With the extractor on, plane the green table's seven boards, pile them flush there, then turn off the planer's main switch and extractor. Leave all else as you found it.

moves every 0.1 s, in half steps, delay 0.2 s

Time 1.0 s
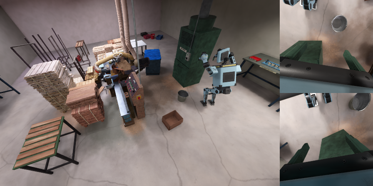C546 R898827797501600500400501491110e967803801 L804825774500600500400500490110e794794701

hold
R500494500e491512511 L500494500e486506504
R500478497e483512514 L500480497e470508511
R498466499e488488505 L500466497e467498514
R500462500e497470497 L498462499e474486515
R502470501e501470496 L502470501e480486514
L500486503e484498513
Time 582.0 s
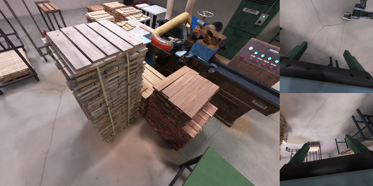C550 R357664175445579528455500411110e430643219 L306690053500600500589500455110e321667000

B564482498
B566482498
B567482499
B569482499
B570482499
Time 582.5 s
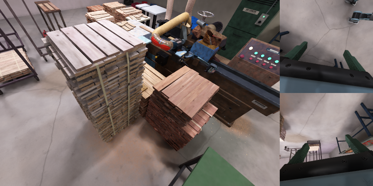C550 R331664199445579528454500411110e404643244 L280690078500600500589500455110e293667012

B572481498
B573481498
B573481498
B573481499
B574480499
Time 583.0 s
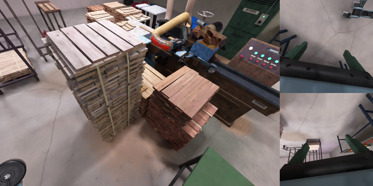C550 R302664227445579528454500411110e375643271 L250690105500600500589500454110e263667039

B574480499
B575480498
B574480498
B574480498
B573481499
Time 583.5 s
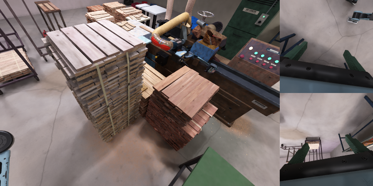C550 R272664255446579529453500412110e345643299 L219690134500600500589500454110e232667068

B573481499
B573481499
B573481498
B571481498
B569481498
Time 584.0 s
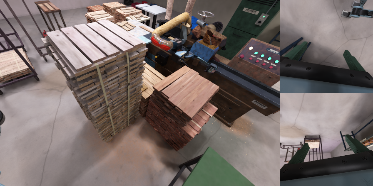C550 R242664283446579529453500412110e316643327 L189690162500600500588500453110e201667097

B568482499
B568482499
B566483499
B564483498
B562483498
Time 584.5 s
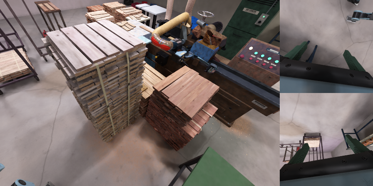C550 R214664310446579529452500412110e289643353 L160691190500600500588500453110e173667123

B560484499
B558485499
B556486499
B553486499
B551486499
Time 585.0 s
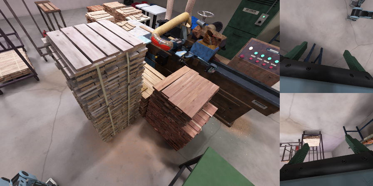C550 R190664334446579529452500412110e266643376 L135691214500600500588500452110e148667147

B548487499
B545488499
B542489499
B540490499
B537490499
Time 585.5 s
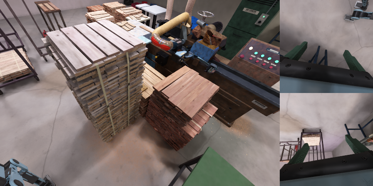C550 R171664353446579530452500413110e247643394 L116691233500600500588500452110e129667166

B534491500
B531492500
B527493499
B524494499
B521494500
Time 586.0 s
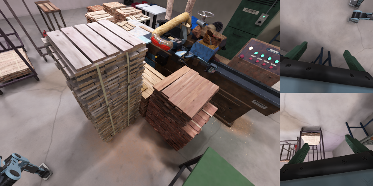C550 R157664367446579530451500413110e234643407 L102691247500600500588500452110e115667179

B517495500
B514496500
B511497499
B507498500
B504499500
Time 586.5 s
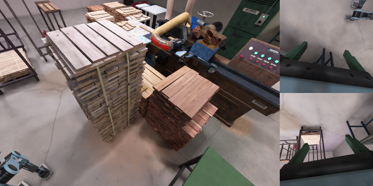C550 R150664374446579530451500413110e228643414 L095690254500600500588500452110e109667185

hold
hold
hold
hold
hold
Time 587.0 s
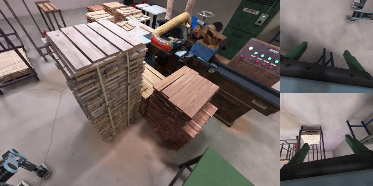C550 R149664375446579530451500413110e227643414 L094690255500600500588500452110e108667186

hold
hold
hold
hold
B501500499
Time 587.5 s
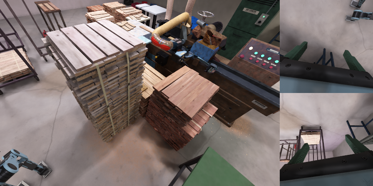C550 R149664375446579530451500413110e227643414 L093690255500600500588500452110e108667186

B504499497
B508499494
B513498490
B517498486
B521497483
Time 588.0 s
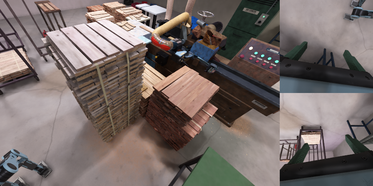C550 R149664377447579531450500413110e227643416 L092690258500600500587500451110e104667190

B525496480
B529495477
B533495474
B537494471
B541493468
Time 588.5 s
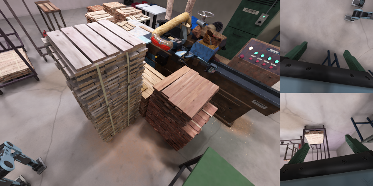C550 R146664391449579534444500417110e227643425 L080690276500600500583500444110e086667209

B544492465
B547492463
B550491460
B553491458
B556490456
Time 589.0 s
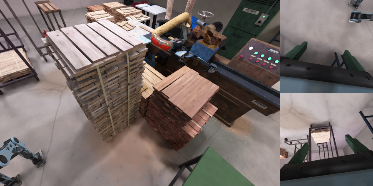C550 R144664416454579541434500425110e228643440 L064690311500600500575500434110e060667245

B559489454
B562488451
B563488449
B566488447
B568488446
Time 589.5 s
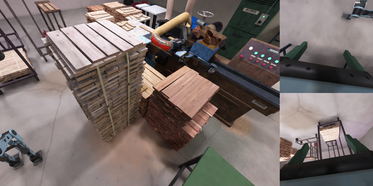C550 R146664450462579548422500438110e234643459 L049691360500600500563500422110e034667297

B569487445
B571486444
B572486443
B573486442
B574486441
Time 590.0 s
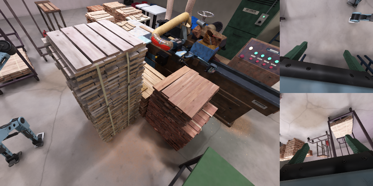C550 R156664489472579555411500455110e244643480 L043690421500600500545500411110e014667363

B574486441
B575485441
B575485441
B574485441
B574486440
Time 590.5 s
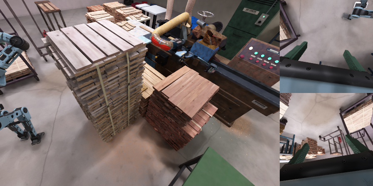C550 R175664528485579560403500476110e259643499 L050691486500600500524500403110e010667436

B573486441
B573486442
B572486443
B571486444
B569487445
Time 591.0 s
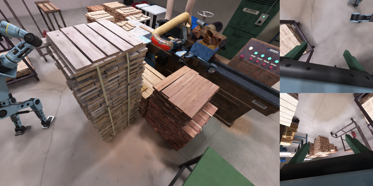C550 R203664560499579562400500498110e279643514 L071690548500600500502500400110e021667508

B568488446
B565488448
B563488450
B561489452
B558489454
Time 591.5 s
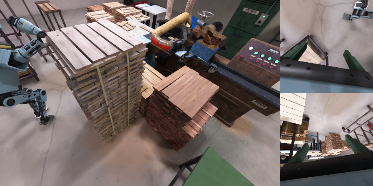C550 R234664585511579560402500518110e298643524 L103691599500600500482500402110e045667569

B555490456
B552491458
B549492461
B546492464
B543492466
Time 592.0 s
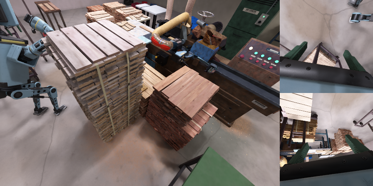C550 R263664600521579558406500534110e316643529 L136691636500600500466500406110e073667615

B539493469
B535494472
B532495475
B528496478
B524497481
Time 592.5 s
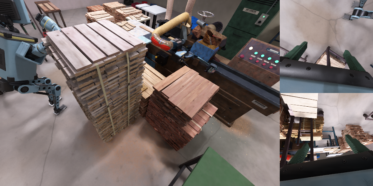C550 R285664607528579555411500545110e328643531 L163691658500600500455500411110e097667643

B520497484
B515498488
B511498491
B507499494
hold
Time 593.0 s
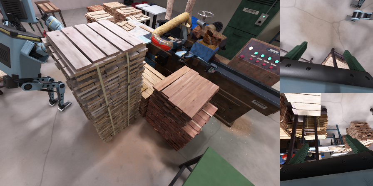C550 R297664610531579553414500551110e334643531 L178691669500600500450500414110e109667656

hold
hold
hold
hold
hold
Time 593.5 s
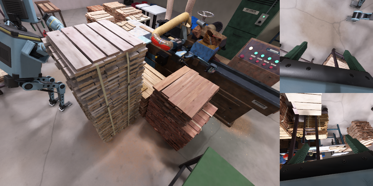C550 R298664610531579553414500551110e335643531 L179690669500600500449500414110e110667657

hold
hold
hold
hold
B501501500
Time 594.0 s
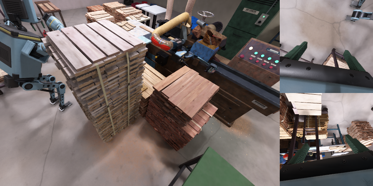C550 R298664610531579553414500551110e335643531 L180690669500600500449500414110e110667657

B504504500
B508506500
B512509500
B516512500
B519514500
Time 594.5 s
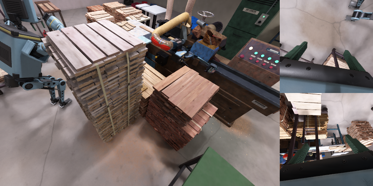C550 R297664613531579553414500551110e334643535 L179690672500600500449500414110e110667661

B522516500
B525518500
B528521500
B531523500
B533525500
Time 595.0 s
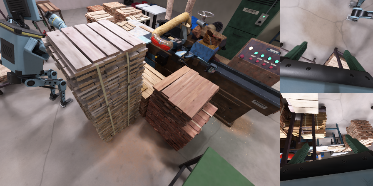C550 R296664627531579553414500551110e333643551 L178690686500600500449500414110e108667676

B536527500
B539529500
B541531500
B543533500
B545534500
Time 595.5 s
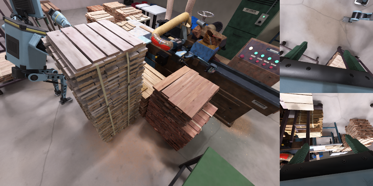C550 R294664651531579553414500551110e330643575 L175690711500600500449500414110e106667701

B547535500
B549536500
B551538501
B552539501
B552539500
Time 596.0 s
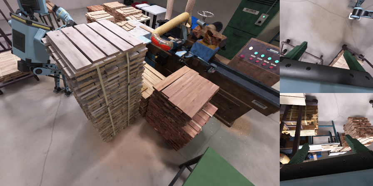C550 R290664683531579553414500551110e327643608 L172690742500600500449500414110e102667733

B553539500
B553540500
B554540500
B554541500
B554541500
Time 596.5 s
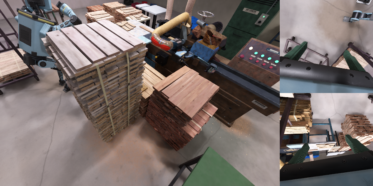C550 R287664719531579553414500551110e323643643 L168690778500600500449500414110e099667769

B554540500
B554539500
B552539500
B551538500
B550538500
